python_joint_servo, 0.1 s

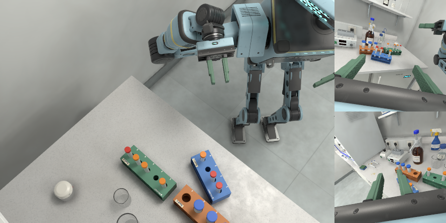R joints 48 80 50 137 -97 87 42, 383 -404 365, 96 6 -27, 4 -100 -9, 31. L joints 83 14 -32 136 -124 67 21, 415 -46 259, 34 -93 -10, -93 -35 6, 110. Torso joints 353. Camera 919 -547 1175, -47 -2 -88, 4 100 -4
right.servo_j([0.841, 1.391, 0.871, 2.383, -1.684, 1.514, 0.739])
right.gripper.move(0.031)
left.servo_j([1.443, 0.248, -0.559, 2.365, -2.168, 1.177, 0.372])
left.gripper.move(0.110)
torso.move(0.353)

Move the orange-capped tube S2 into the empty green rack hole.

right.servo_j([0.762, 1.374, 0.793, 2.420, -1.824, 1.533, 0.799])
